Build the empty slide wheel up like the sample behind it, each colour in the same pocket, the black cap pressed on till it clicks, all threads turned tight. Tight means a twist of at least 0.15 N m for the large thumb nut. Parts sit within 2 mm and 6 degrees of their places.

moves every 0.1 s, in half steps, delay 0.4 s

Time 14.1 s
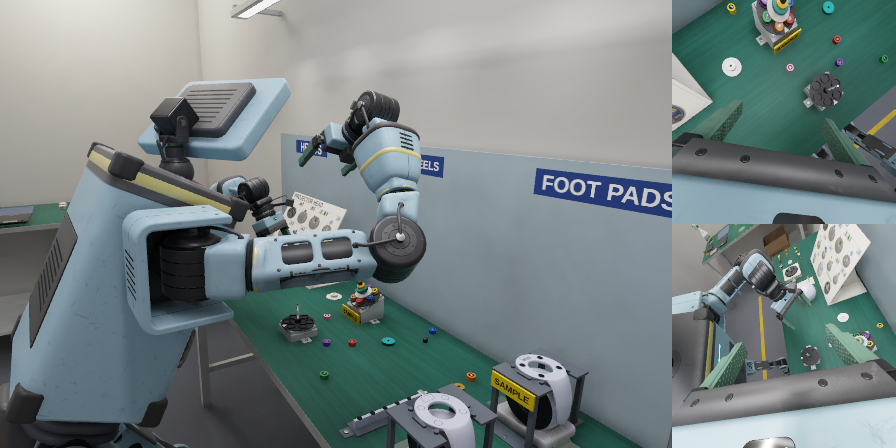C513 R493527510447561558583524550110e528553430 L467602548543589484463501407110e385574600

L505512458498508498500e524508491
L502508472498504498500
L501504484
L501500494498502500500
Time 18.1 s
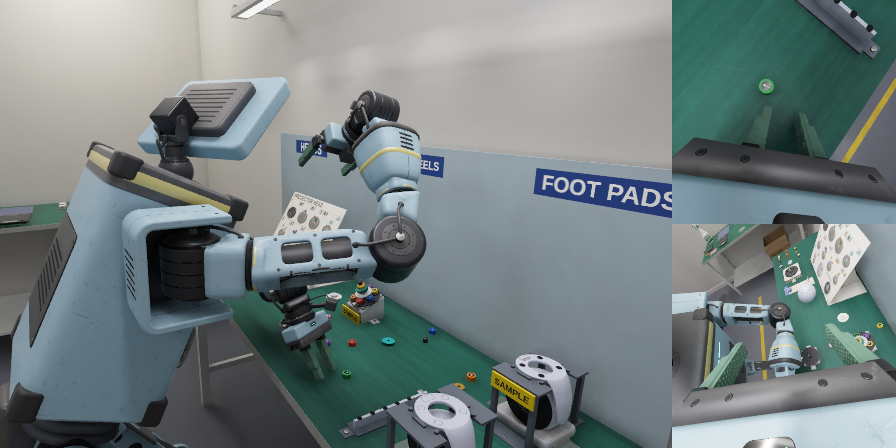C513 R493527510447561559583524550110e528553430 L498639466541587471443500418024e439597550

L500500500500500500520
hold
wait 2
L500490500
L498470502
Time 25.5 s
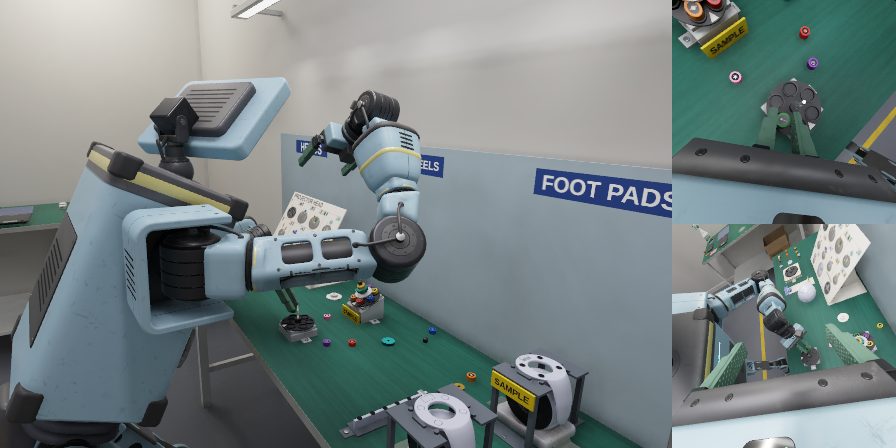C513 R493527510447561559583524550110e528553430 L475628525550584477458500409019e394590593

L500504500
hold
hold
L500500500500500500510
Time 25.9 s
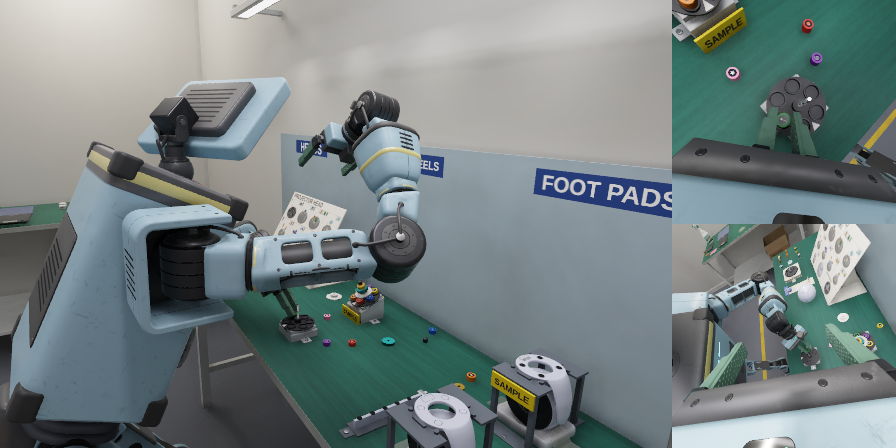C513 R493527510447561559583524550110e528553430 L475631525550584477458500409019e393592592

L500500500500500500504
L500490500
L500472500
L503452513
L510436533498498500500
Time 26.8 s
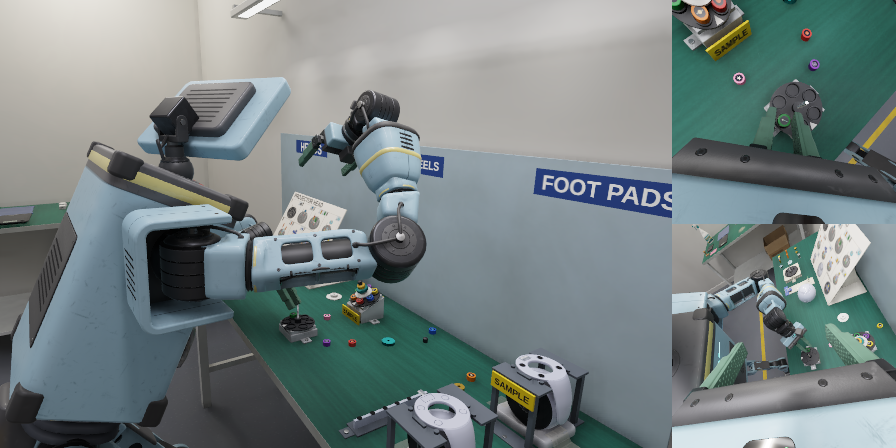C513 R494527510447561559583524550110e528553429 L476622528550583477459500409023e394587595

L555486581500494498500e505484503
L561496578498494498500e515492499
L568504574498494498500
L574510568500494498500
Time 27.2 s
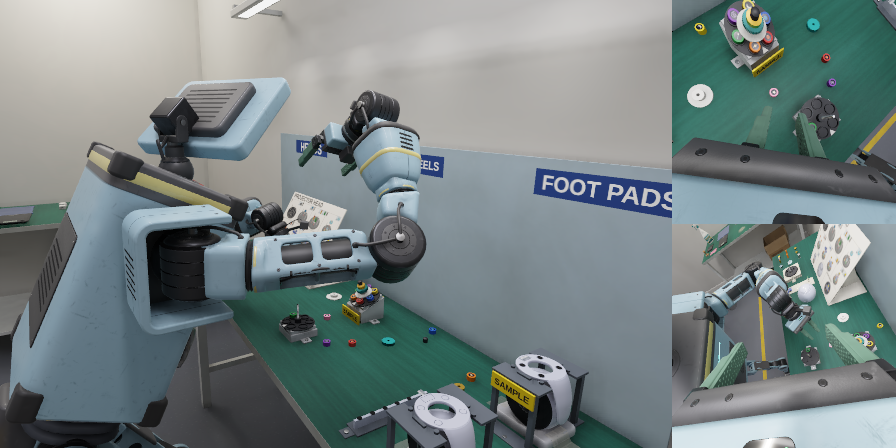C513 R493527511447561559583524550110e528553430 L484613546552583479463500407034e391579598

L578518559500494498500
L581524554500494498500
L582530546500494498500
L586536538500494498500
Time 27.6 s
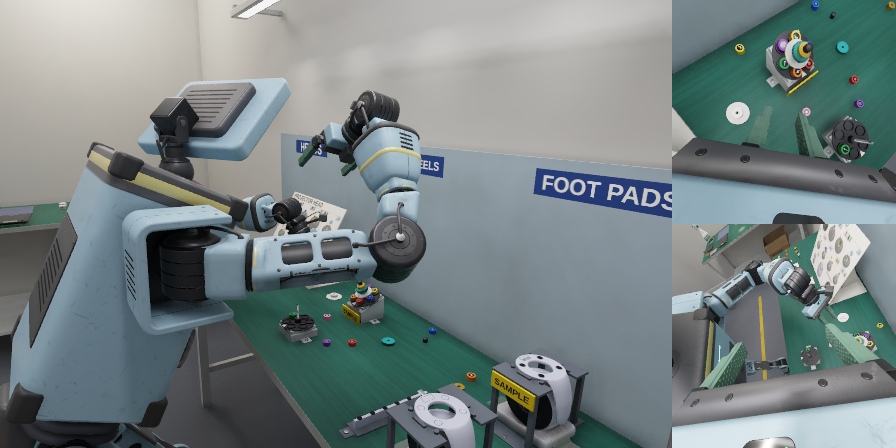C513 R493527511447561559583524550110e528553430 L499613562554582481467499406034e397579597

L586542530500494498500
L585544524501494496500
L572542515
L550536504500496498500
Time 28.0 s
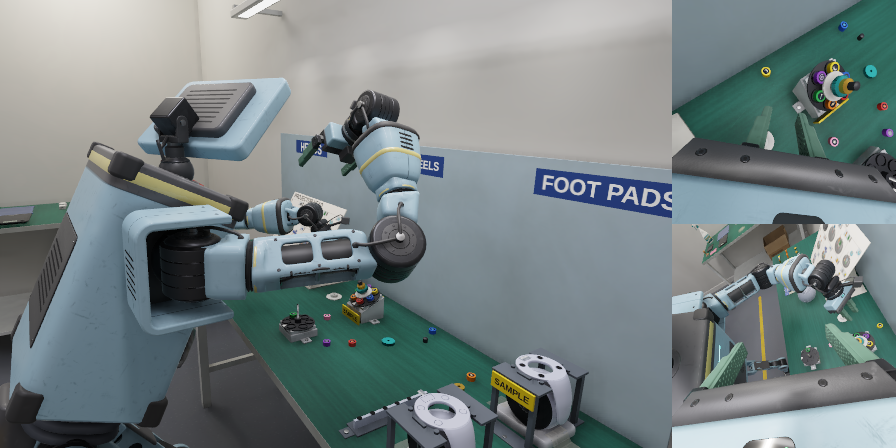C513 R493527511447561559583524550110e528553430 L517620573555582483471499404034e410581590

L529522500
L513510499
hold
hold
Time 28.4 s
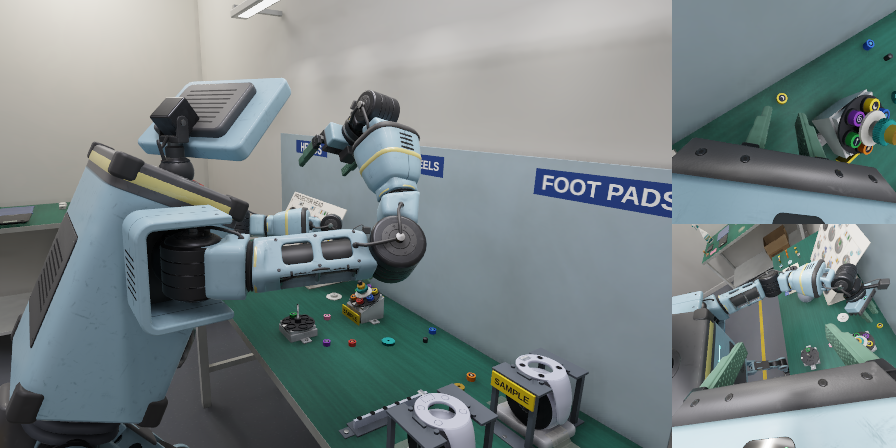C513 R494527510447561559583524550110e528553430 L532628577557581484474499403034e424583580

L509516496502500500500
L520530494
L524534491
L526530491
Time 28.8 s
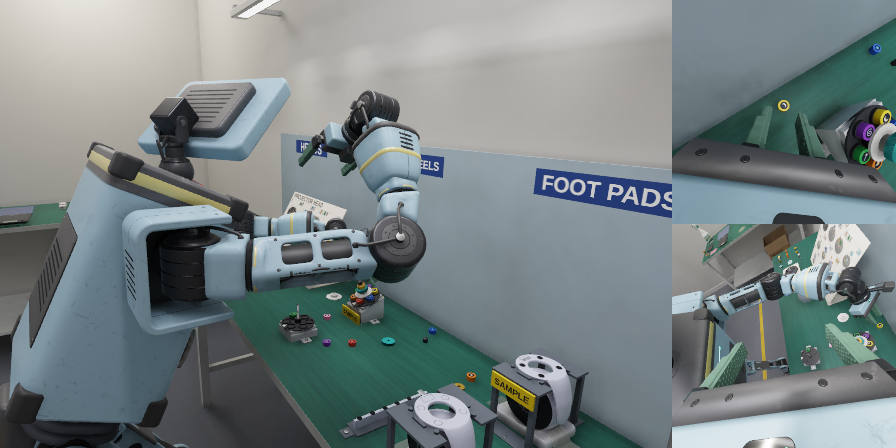C513 R493527510447561559583524550110e528553430 L534629577557580485475500403034e426583579

L522530494
L515526497
L507516497
L502506498
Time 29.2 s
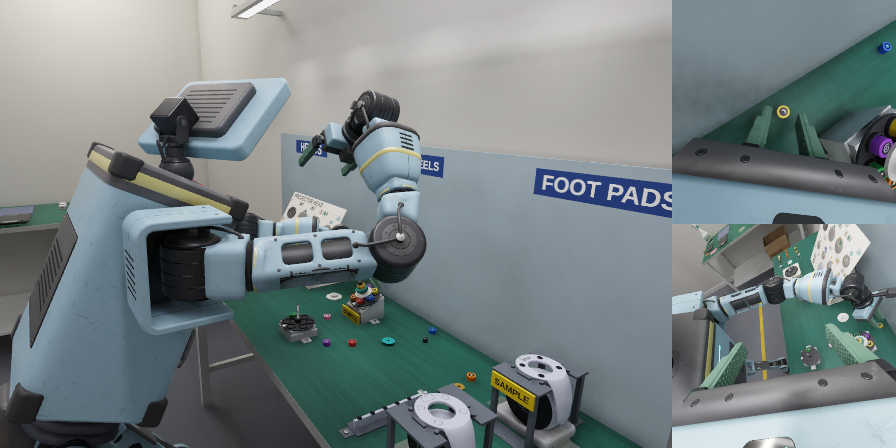C513 R494527510447561559583524550110e528553430 L539636575557581485474500403034e432584572

hold
L500500500500500500480
hold
hold
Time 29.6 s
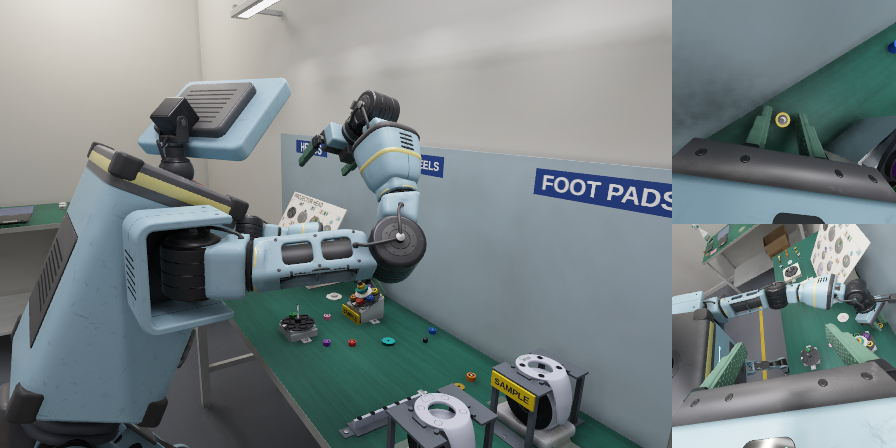C513 R494527510447561559583524550110e528553430 L541640574557581485474500403034e435585569

hold
hold
L500500500500500500493
L500500500500500500504
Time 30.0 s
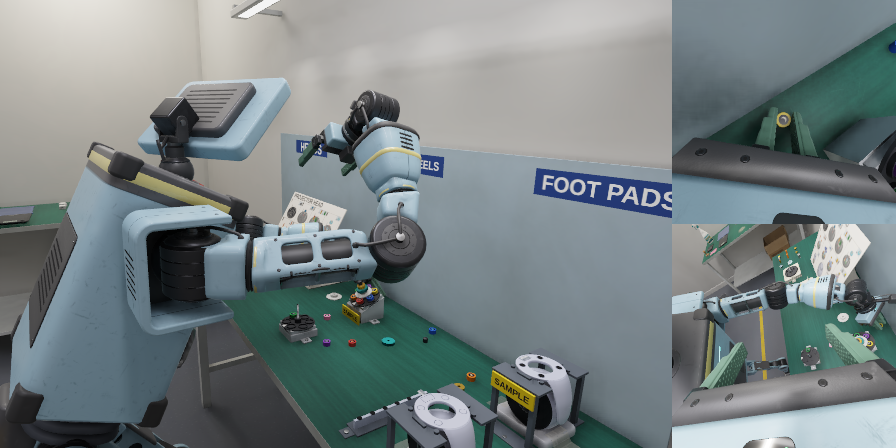C513 R494527510447561559583524550110e528553430 L541640574557581485474500403019e435585569

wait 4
L493482503500498500500
L483464505
L460458506500496500500
L438462505500494500500
L420464504500494500500
L409462497500494500500
L404464488500494502500
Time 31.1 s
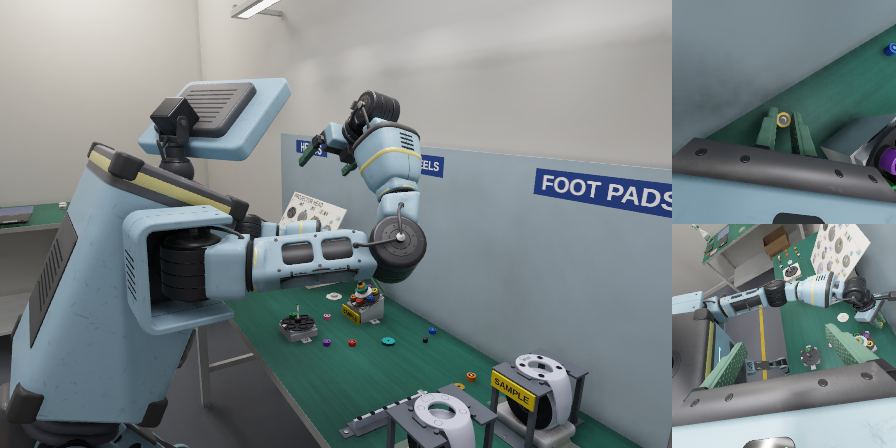C513 R494527510447561559583524550110e528553430 L538635575557581486476501403019e428584576

L403468478498492502500
L405472466498492502500
L410474453500492500500
L417480440500492500500e447492520
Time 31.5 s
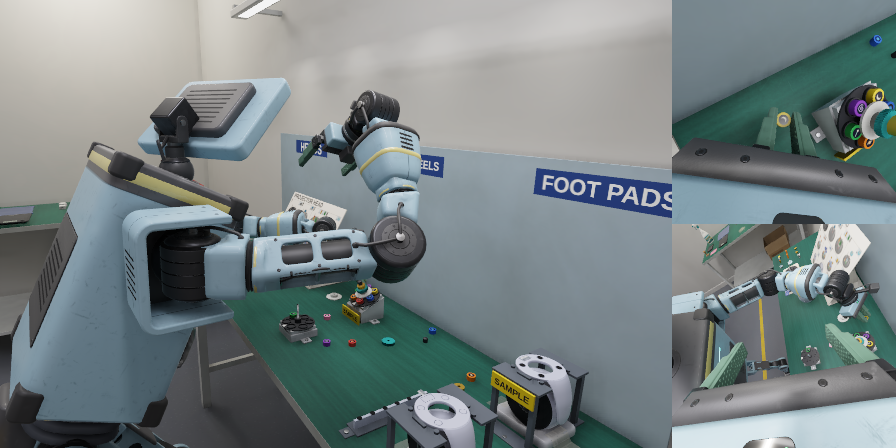C513 R494527511446561559583524550110e528553430 L520626575559580490481501402019e409583590

L425488427500494502500
L440494416500494502500
L452500406500492502500
L466506401500492500500
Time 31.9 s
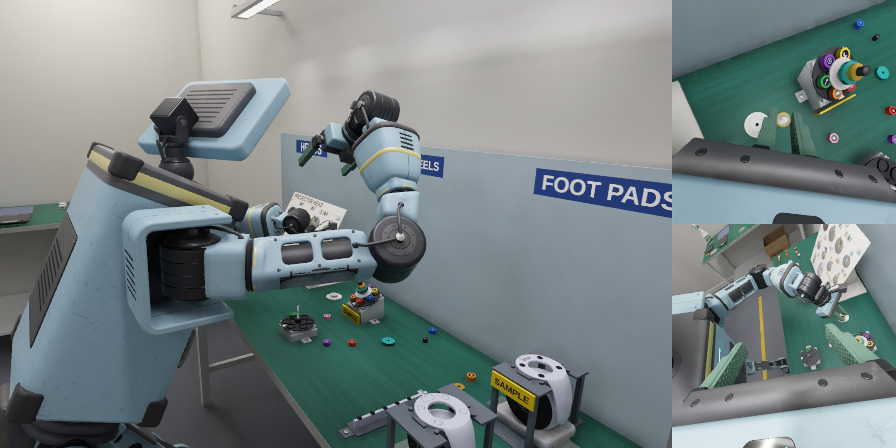C513 R493527511446561559583524550110e528553430 L500620566559580493487501401019e394582597

L478512399500492500500
L491516398500492500500
L500522400500492502500e573534452
L505526415500494502500e563530452
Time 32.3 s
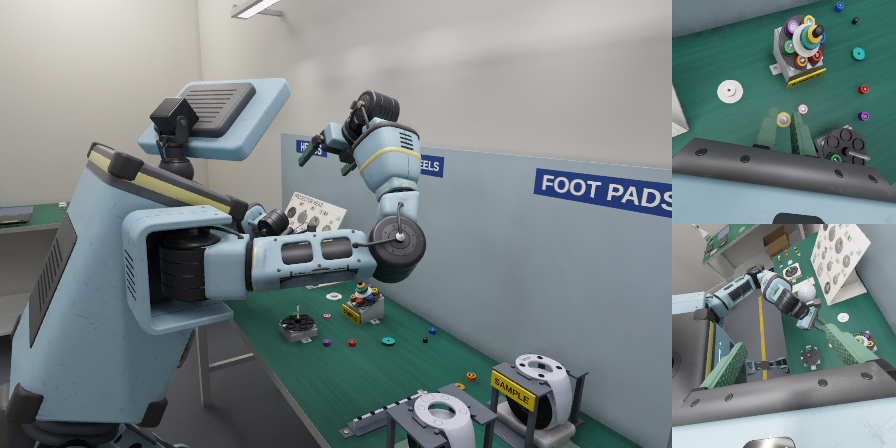C513 R493527511447561559583524550110e528553430 L487619547559581496493501400019e395586595

L507526438500496500500e543526462
L505518464
L502508488
L500502498
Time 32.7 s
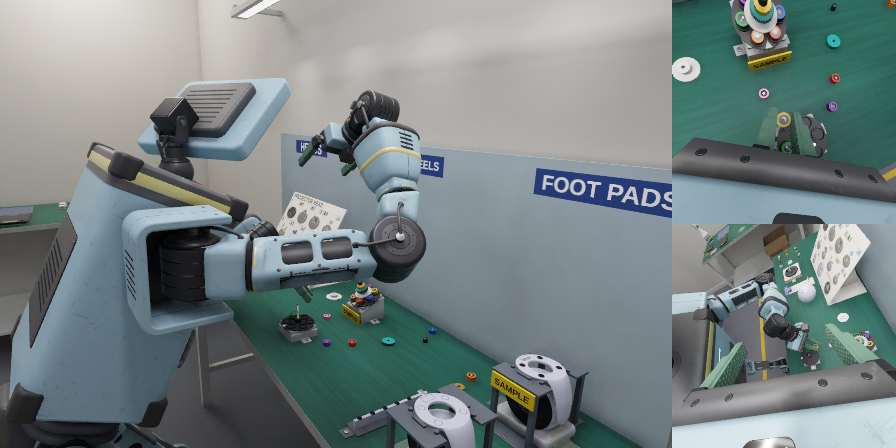C513 R493527510447561559583524550110e528553430 L485623525559581500499500400019e409594585

hold
hold
L500510500
L502520502498498500500
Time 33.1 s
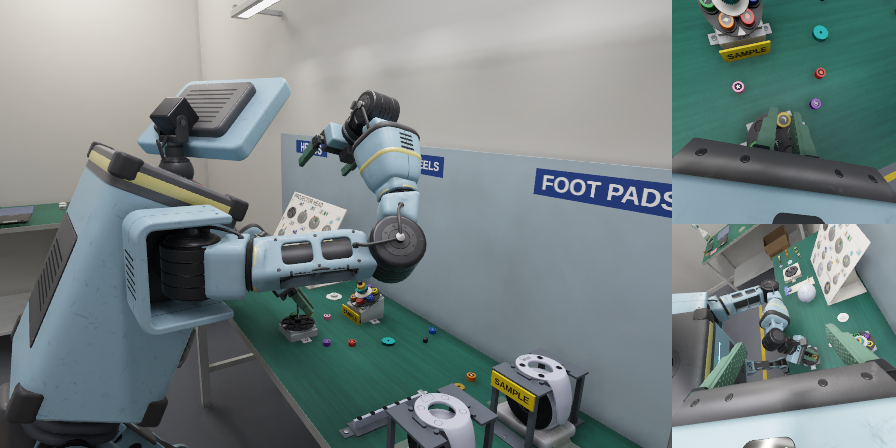C513 R493527511447561559583524550110e528553430 L486626519559581501500500400019e412596582

L502522502
L500518500500500500500
L500512500
L500510500
hold
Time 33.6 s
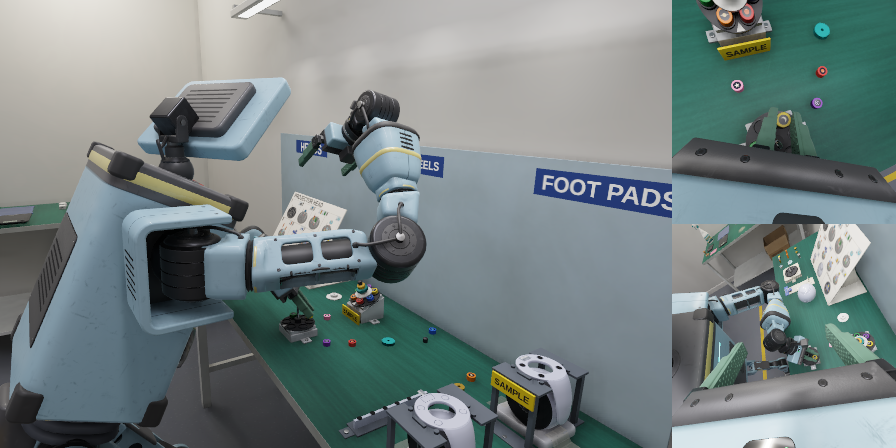C513 R494527510447561559583524550110e528553430 L486629519559581500501500400019e411598582

hold
L500502500500500500510
L500502500500500500504
R502502498500500500460 L500500500
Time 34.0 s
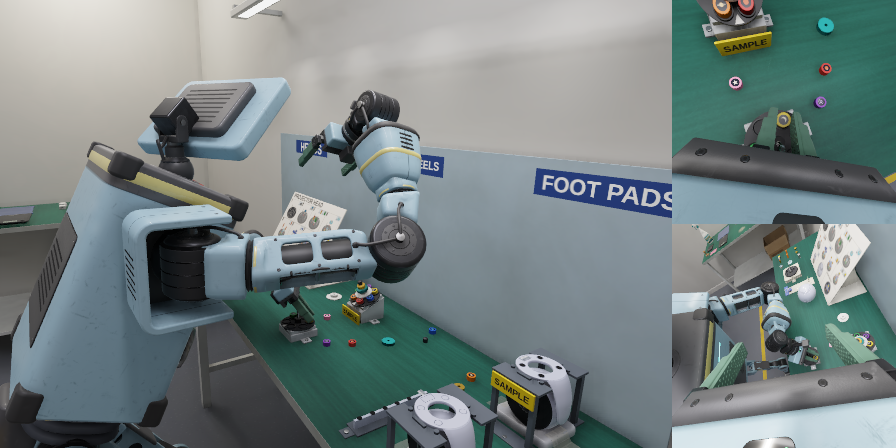C513 R493527510447561559583524550110e528553430 L487631519559581500501500400019e410599581

R513514495500506498460 L500482500
R527530487498512498460 L497462504500498500500
R543550478497520495460 L488446520499486504500
R559566473495528493460 L477436542501474506500
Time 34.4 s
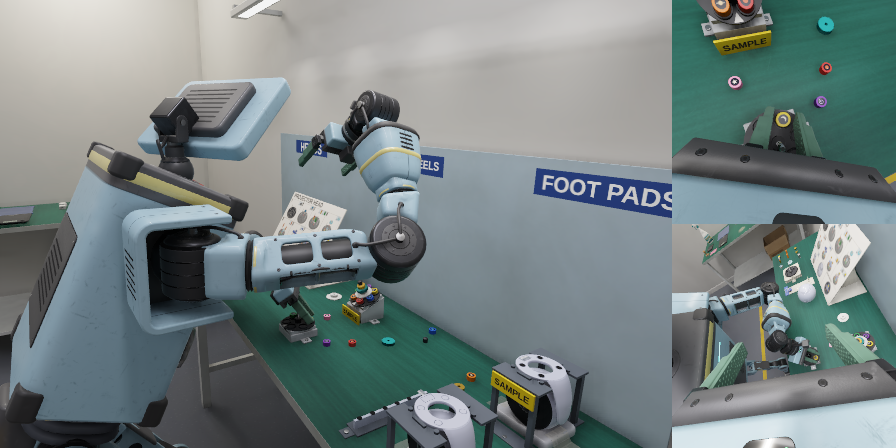C513 R494527510447561559583524550110e528553429 L486631519559581500501500400024e410599581

R566574469495530493471 L464448564500470508500e486470526
R566576467495530493500 L455466578498468508500e462474535
R566574469495530493500 L449482587496468507500e445480538
R566574467493530492500 L449492589498468508500e437484536
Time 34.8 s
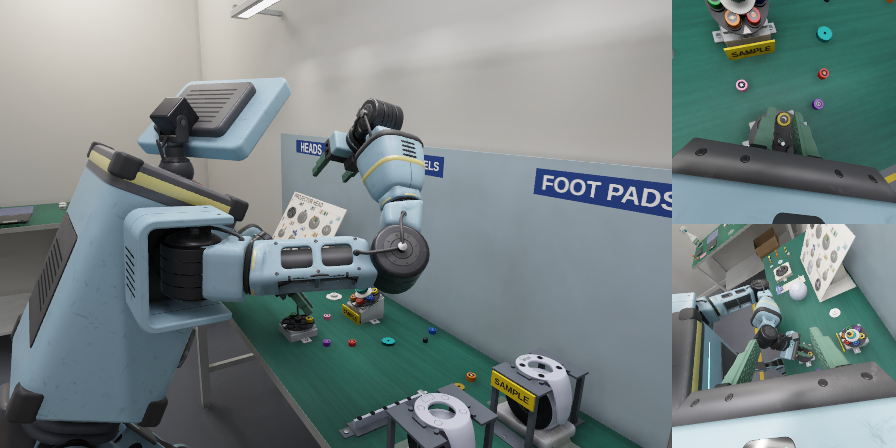C513 R501536507456563564589522540056e529559419 L485622522558581504508500400023e412594583

R566576467493530492500 L449498587499474506500e428484534
R569574465493530492500 L451502586499482504500
R569576465491530494500 L449506585499490504500
R567574465493530494500 L451508586
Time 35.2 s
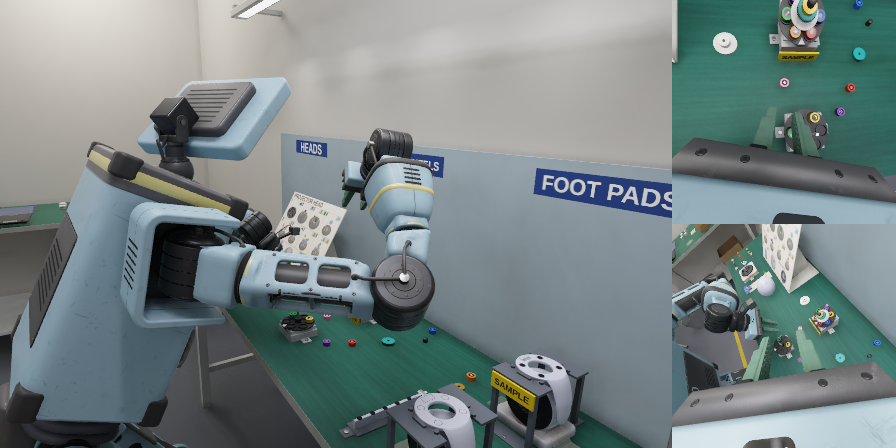C513 R516552500475567569597519517034e527567402 L474616540550585516532499405023e400590591

R565576464493530494500 L454512582
R565578464491530496500 L457516577
R565576464491532496500 L467520559
R567576465493530496500 L478522536
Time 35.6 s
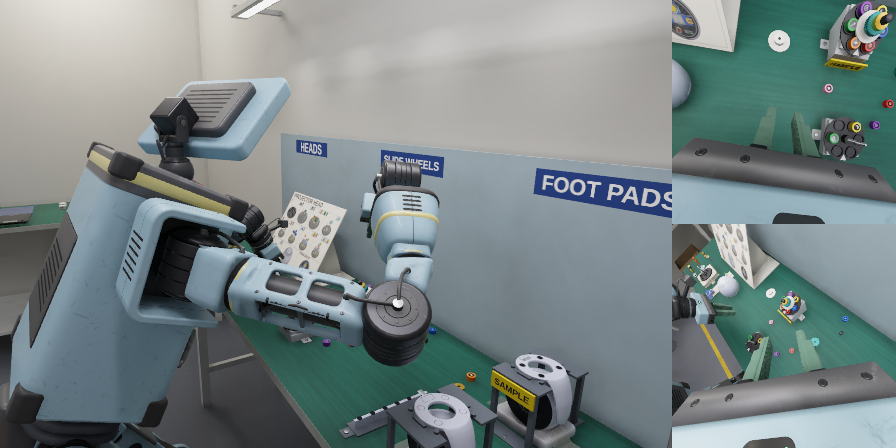C513 R531569493494572569599514494034e523571389 L463616559546586521543500410023e379585598

R565576462493530496500 L490512516
R565576462490530498500
R565576464490530498500
R563576464490530498500
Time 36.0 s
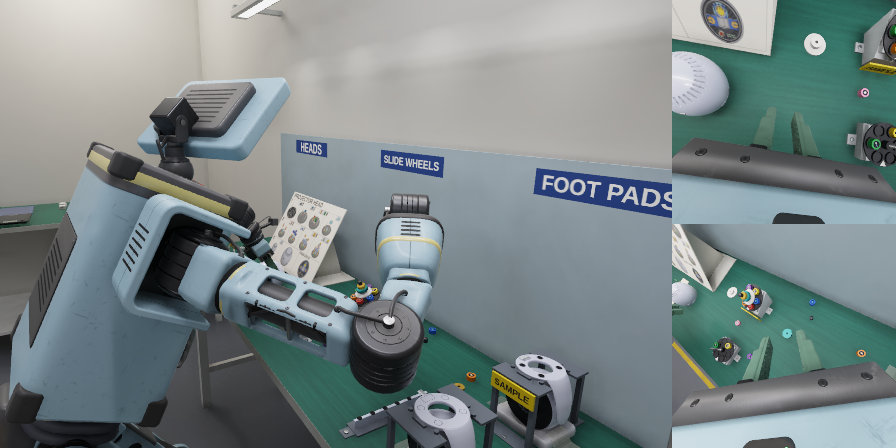C513 R545586485512576564595510470034e519574381 L455620574546586521542500409023e362580599

R561576464490530498500
R561576464492530498500
R560576466492528500500
R556574469492528500500e501516513
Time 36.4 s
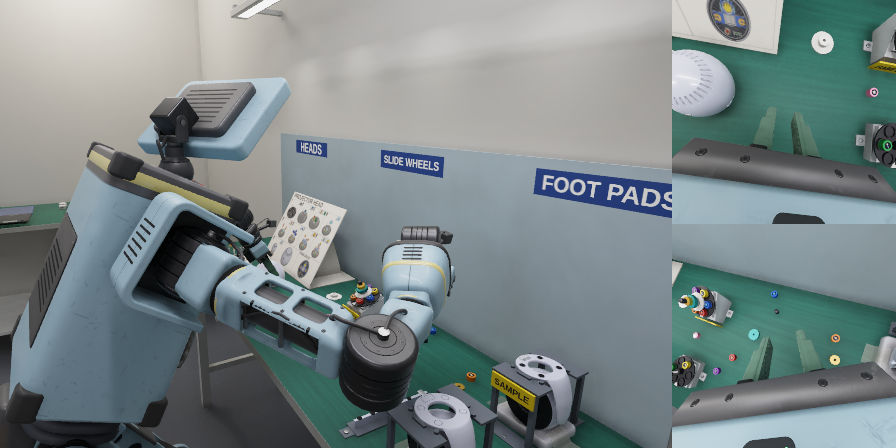C513 R560603477527580554586506448034e516577378 L454621575545586521542500409023e361580599

R541560478494522501500
R527540487496514499500
R511522494496508499500 L500500500
hold
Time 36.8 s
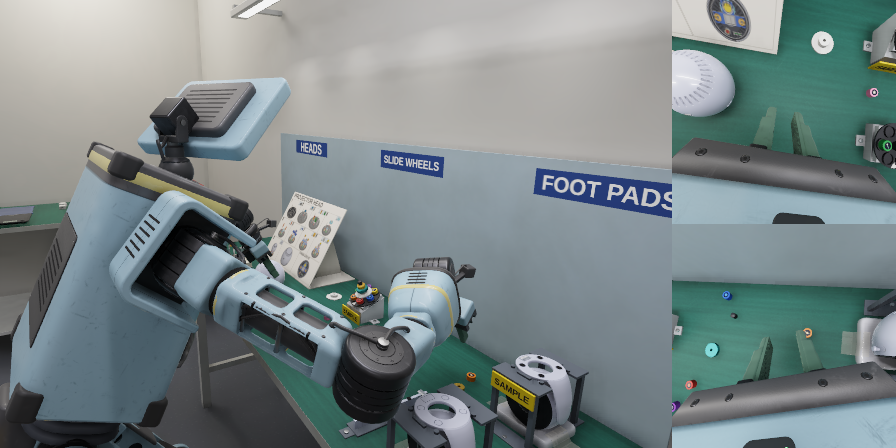C513 R573620470538583542572502431034e516582380 L454621575545586521543500409023e362580599

hold
R500498500
hold
hold
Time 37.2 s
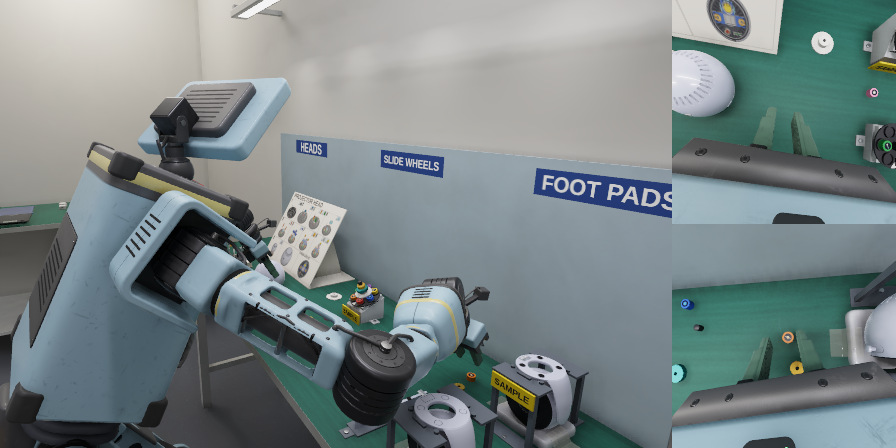C513 R578627467541584535565500424034e516583382 L454621575545586521543500409023e362580599

R506516501
R510530502
R509536504
R509534506
R507532506
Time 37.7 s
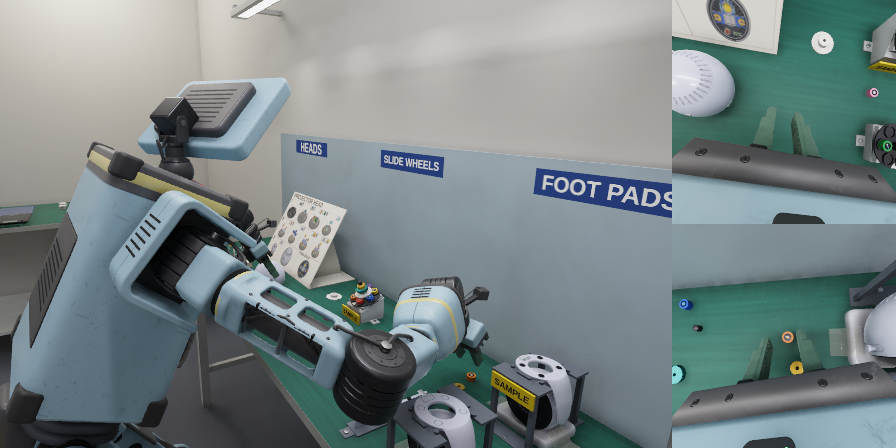C513 R579628467542584535565500424034e516584382 L454621575545586521543500409023e362580599

R505528503
R502518502
hold
hold
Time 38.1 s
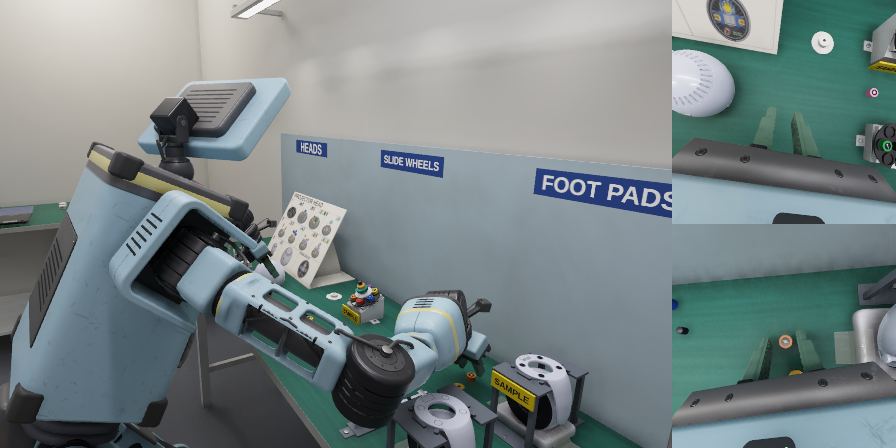C513 R581636468541584535565500424034e516587385 L454621575545586521543500409023e362580599

R500498500502500498479
hold
R500500500500500500500
hold
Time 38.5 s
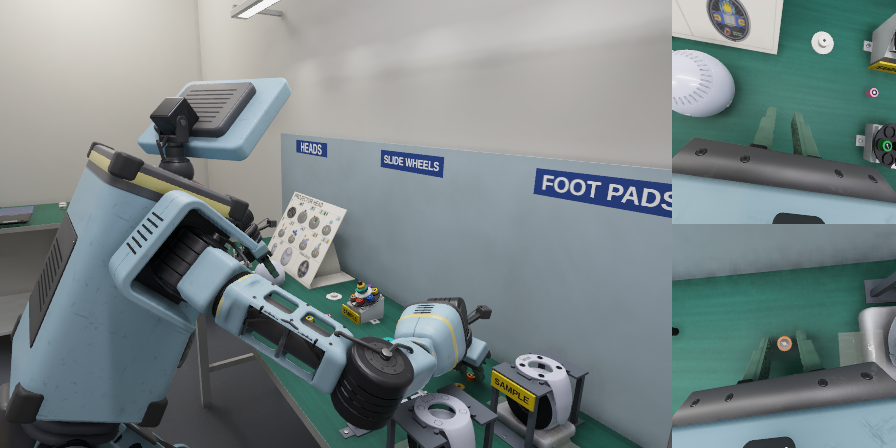C513 R581638469542584535565500424034e516588385 L454621575545586521543500409023e362580599

hold
R500500500500500500493
R500500500500500500504
hold
hold
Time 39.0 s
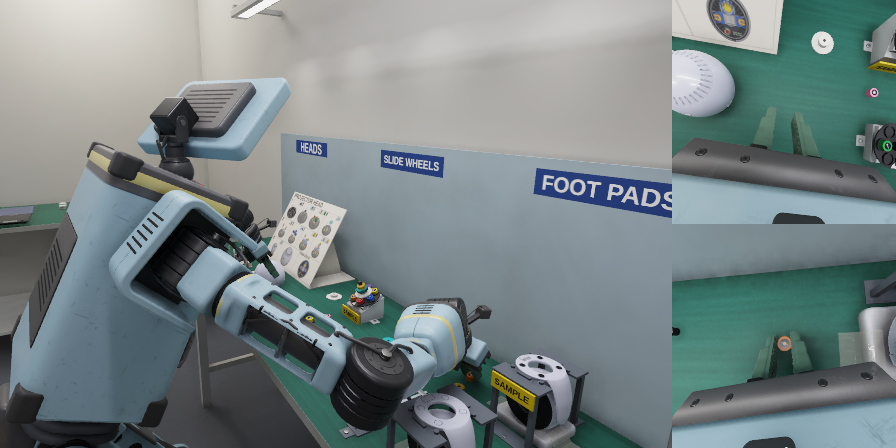C513 R581638469542584536565500424019e516588385 L454621575545586521543500409023e362580599

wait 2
R500480502
R497458505500498500500
R484436519
R466426536500496500500
R449430551500496500500
R437444558500496502500
R428458563500496500500
R421466563500496500500e513500537
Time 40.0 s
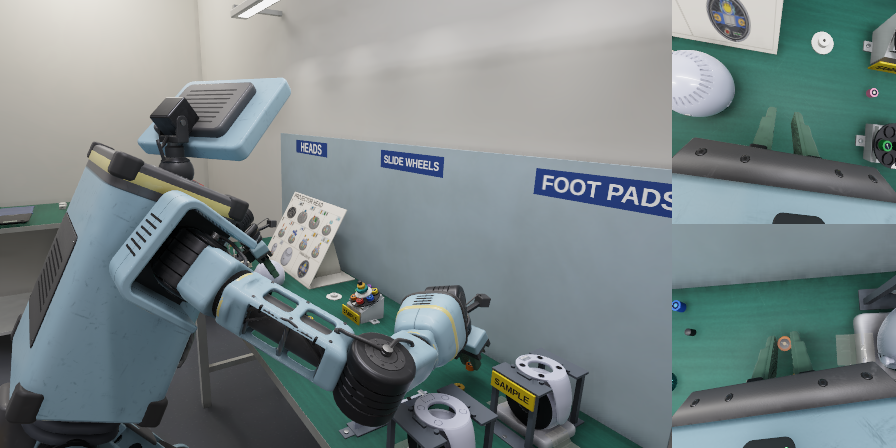C513 R578628472542583536566500425019e518585385 L454621575545586521543500409023e362580599

R418474561500496500500e512502541
R416478560e511508545
R412484557500496502500
R409486555500496502500
